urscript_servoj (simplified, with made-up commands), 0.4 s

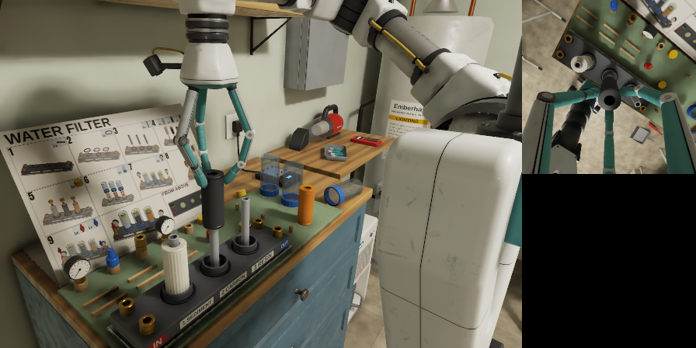R joints 125 18 -95 102 -60 89 -20, 372 66 223, 0 0 -100, 21 -98 0, 32, tips 0 -22 199, 20 12 199, -19 11 199. Torso joints 321. Base. Camera -37 363 433, 66 -65 -38, -70 -71 2
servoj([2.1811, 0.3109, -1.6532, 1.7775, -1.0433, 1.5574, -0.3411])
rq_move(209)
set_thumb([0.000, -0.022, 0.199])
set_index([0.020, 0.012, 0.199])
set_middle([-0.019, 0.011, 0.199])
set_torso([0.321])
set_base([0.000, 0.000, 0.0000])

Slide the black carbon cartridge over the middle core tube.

servoj([2.1113, 0.3025, -1.7229, 1.8534, -1.1375, 1.4542, -0.2925])
rq_move(230)
set_thumb([0.000, -0.012, 0.196])
set_index([0.007, 0.005, 0.194])
set_middle([-0.006, 0.003, 0.195])
set_torso([0.322])
set_base([0.000, 0.000, 0.0001])
